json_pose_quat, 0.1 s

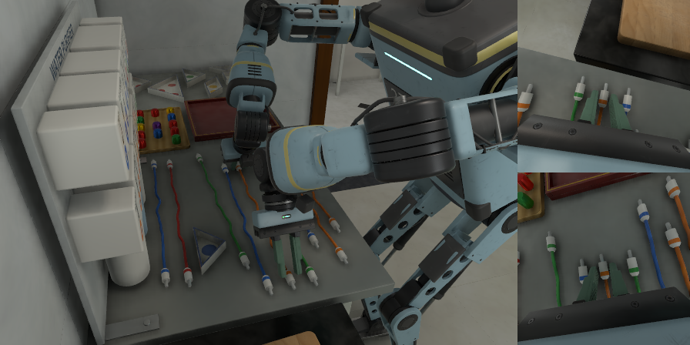R 485 -196 819, 2 -54 -84, -100 -3 -1, 22. L 477 205 826, 0 55 -84, 100 2 1, 21. Base. Camera 686 697 1409, -23 -80 -56, -96 27 1
{"right": {"position": [0.485, -0.196, 0.819], "rotation": [0.193, 0.685, -0.671, 0.207], "gripper": 0.022}, "left": {"position": [0.477, 0.205, 0.826], "rotation": [0.200, -0.671, -0.685, -0.204], "gripper": 0.021}, "base": [0.000, 0.000, 0.000]}

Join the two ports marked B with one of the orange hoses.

{"right": {"position": [0.484, -0.196, 0.815]}, "left": {"position": [0.477, 0.206, 0.818], "rotation": [0.199, -0.671, -0.685, -0.204]}}
